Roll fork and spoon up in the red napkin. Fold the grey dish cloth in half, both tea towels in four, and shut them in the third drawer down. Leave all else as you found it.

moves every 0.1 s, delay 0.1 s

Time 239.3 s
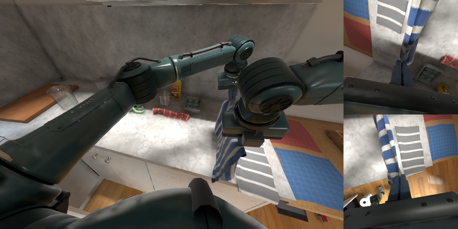C543 R554572298533592521593472476002e610513276 L568572353533592521407528524002e481534314 E512542

L500500500
hold
hold
hold
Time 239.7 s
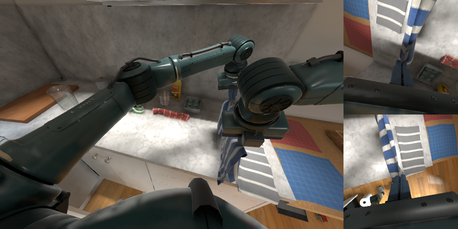C543 R554572298533592521593472476002e610513276 L567572353533592521407528524002e481534314 E512542

hold
hold
hold
hold
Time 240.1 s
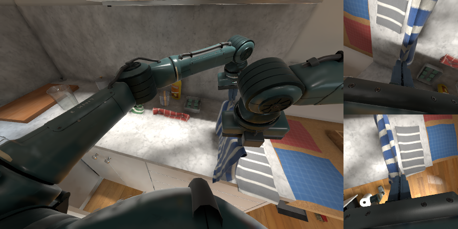C543 R554572298533592521593472476002e610513276 L567572353533592521407528524002e481534314 E512542

hold
hold
hold
hold
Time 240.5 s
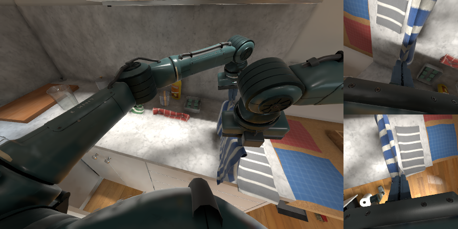C543 R554572298533592521593472476002e610513276 L567572353533592521407528524002e481534314 E512542

hold
hold
hold
hold
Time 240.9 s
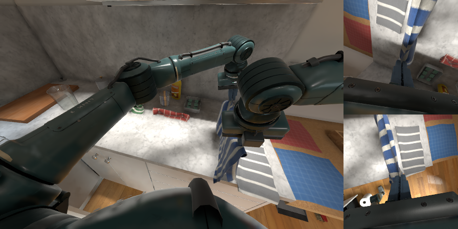C543 R554572298533592521593472476002e610513276 L567572353533592521407528524002e481534314 E512542

hold
hold
hold
hold
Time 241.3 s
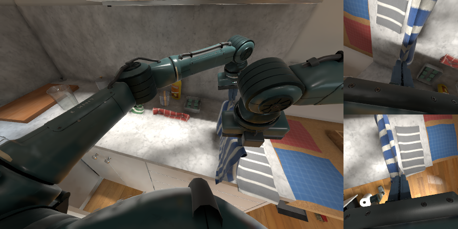C543 R554572298533592521593472476002e610513276 L567572353533592521407528524002e481534314 E512542

R499501500 L499501500
R495505501499500500500 L495505501500500499500
R491509503498501499500 L491510503499500498500
R488511504497501499500 L488512504
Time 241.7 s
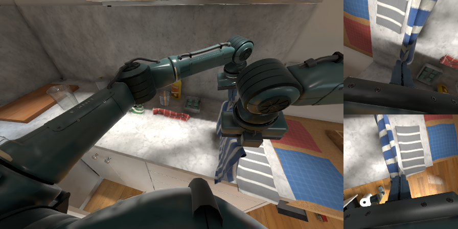C543 R553573298533592521593472476002e609513277 L567573353533592521407528524002e479535314 E512542

R486512504497501499500 L487511503498501499500
R486511503497500499500 L487511502498501499500
R486511503498500499500 L486511503498500498500
R485510504499500498500 L484511504499500498500
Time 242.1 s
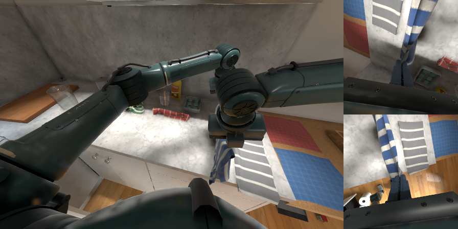C543 R547578300535592517592470476002e602515283 L561578354535592518408530524002e473539317 E512542

R483510505499500498500 L483510505499500497500
R482509505499500498500 L483509505
R482509505499500497500 L482509505499500498500
R482510505499500497500 L482510505499500497500
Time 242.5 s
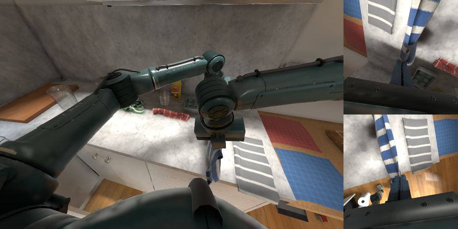C543 R539582302538591515591466476002e591517290 L554583356538591517409534523002e462544320 E512542

R481511506499500497500 L482511505499500497500
R482512506499500497500 L482512505499500497500
R483513505500500497500 L483514505499501497500
R483515505500500497500 L483516505499501497500
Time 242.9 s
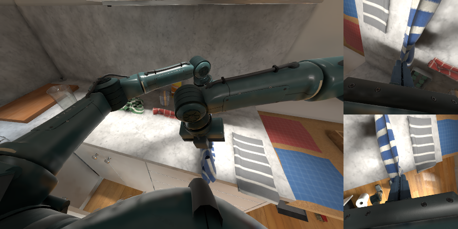C543 R533586304542590514589462477002e583519293 L547587358542589516410538523002e455547320 E512542

R483517505499500497500 L483517504499500497500
R483517505499500497500 L483517504499500497500
R484518504499500497500e476509506 L484519504499500497500e481510498
R484519504499500497500e476509505 L485519505499500496500
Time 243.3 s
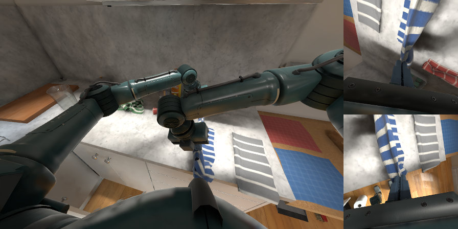C543 R525593305546588513587457477002e573524297 L539594360546588515412542523002e446553320 E512542

R485519504499500497500 L485519504499500497500
R485518505499500497500 L485518504499500497500
R486518504 L486518504499500497500
R487519504499500498500 L487519504499500497500
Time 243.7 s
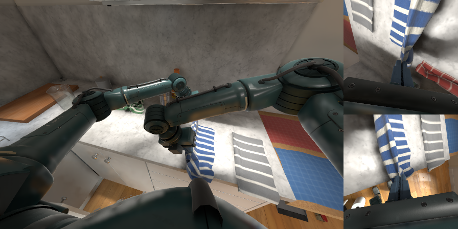C543 R519601307550586512585453477002e562528299 L533601362550585514414547522002e439558318 E512542

R488519504500500498500 L488519504499500498500
R488518504500499498500 L488519504499500498500
R489518503499499498500 L488518503500500497500
R489518503499500498500 L489517503
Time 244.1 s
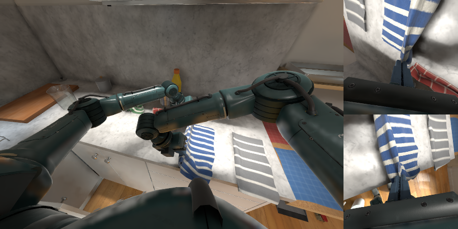C543 R513609309553584511584450478002e554534299 L528609363553584513416550522002e434563316 E512542

R490517503500500498500 L490516502499500498500
R491516503500500498500 L491516502499500498500
R491516502499500498500 L491517503499500498500
R492516502499500498500 L492515503500500498500
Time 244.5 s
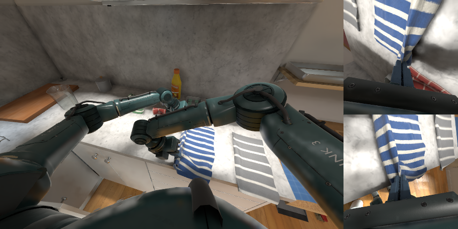C543 R509616310556582511582447478002e547540299 L523617364556582512418553521002e431567314 E512542

R492516502 L492515502500500498500
R493515502500500498500 L493515502
R494514502 L493515502499500499500
R496509501e494512498 L496509501
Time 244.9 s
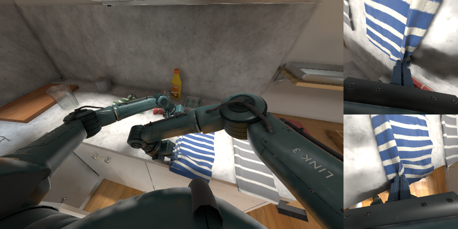C543 R505623311558581510581445479002e541546297 L520623365558581512419555521002e429571312 E512542

hold
hold
hold
hold
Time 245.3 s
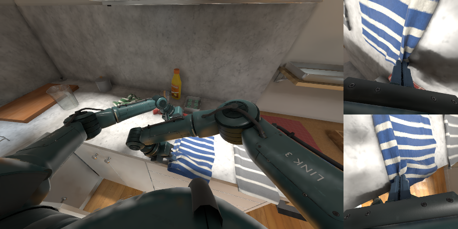C543 R504625311558581510580444479002e540549296 L519625365559580512420556521002e429572312 E512542

R498500501 L498500501500500499500
R495500502499501502500 L495500501
R492501502499501503500 L492500502500500499500
R490501503499501504500e500508499 L490500502
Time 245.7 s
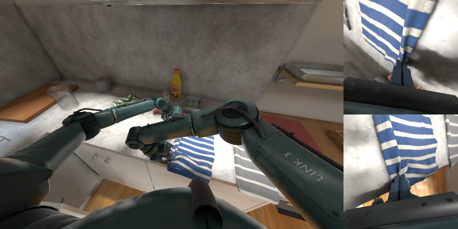C543 R503625311557582509581446478002e540549296 L517625366559580512420556521002e428572311 E512542

R488501503499501505500e500511499 L488501503499500499500
R488501503498502505500e500512498 L487501503499500498500e491498498
R488500503498501505500e499511498 L487501503
R489500503499501504500e498509498 L489500502
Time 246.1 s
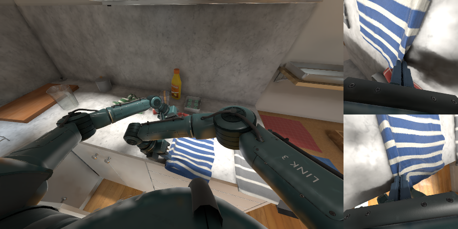C543 R497626312551586505585451478002e540554295 L512626367561578511421558520002e424572310 E512542

R492501503500501503500e499509498 L491501502500500499500
R494501502500501503500e499508499 L494501501
R497500501e501504499 L497500501
hold
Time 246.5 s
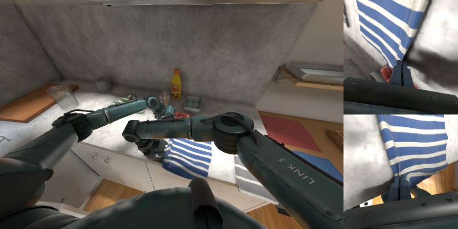C543 R495626313548588504586455477002e539557295 L509626367562578511422559520002e422572309 E512542

hold
hold
hold
R500500500499500500528 L500500500500501500528
hold
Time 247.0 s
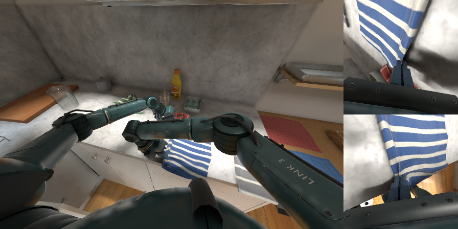C543 R495626313547588504586455477002e540557295 L509626368562578511422559520002e422572309 E512542

R500500500500500500500 L500500500500500500500
hold
hold
hold
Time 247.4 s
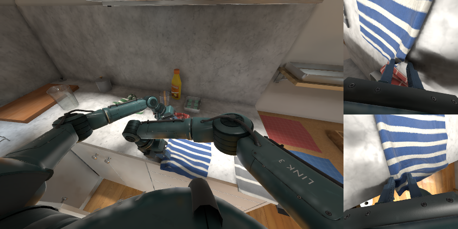C543 R495626313547588504586455477030e540557295 L509626368562578511422559521030e422572309 E512542

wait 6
R497488499501500503500 L493491500500500502500
R495478498502499506500 L487481499500499504500
R495476499501498507500 L486478499500498505500
R497482499500496506500 L489482497499496505500
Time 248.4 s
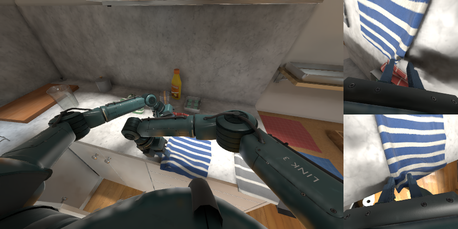C543 R493620313542590506589460478030e543554297 L505621367559580512420556520030e418568309 E512542

R501485500498493505500 L491485498497494505500
R504487501497490504500 L492485498495491506500
R507488502497488504500 L493486497495490506500
R509488502497488504500 L493486497495490506500
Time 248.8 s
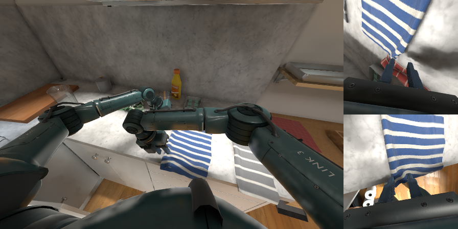C543 R494615313536593507593465487030e548551298 L502615366552585513414551511030e417564310 E512542

R511489502497488505500 L493486498494489507500
R513490502496487505500e526492502 L493487497494488507500
R516491502496486505500e528492501 L494489496494488507500
R517491503496486505500e529493500 L494490495493487507500
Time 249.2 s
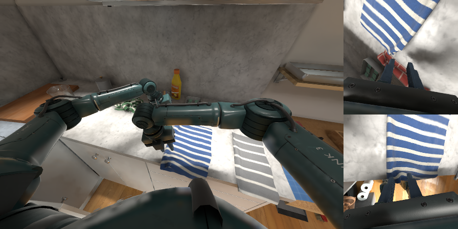C543 R498610314528596508596472506030e558548299 L499609365541590513410542493030e417559311 E512542

R518492503496485505500 L496493495493487507500
R518494504496485505500 L496495494494486507500
R517495505496485504500 L496496494495485506500
R515496505497484503500 L497497492496485504500e501491502
